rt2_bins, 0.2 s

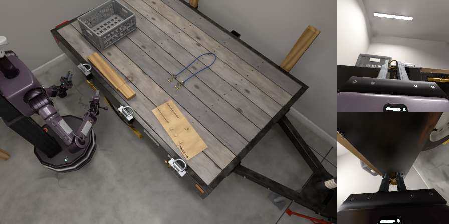R 436 -90 699, 62 75 -23, -37 2 -93, 18. L 374 207 716, 67 0 74, 0 -100 0, 23. Base. Camera 120 -1176 2246, 35 33 -88, 73 -68 4

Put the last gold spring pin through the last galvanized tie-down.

0 128 128 114 128 128 128 255 128 128 114 128 128 128 254 128 128 128
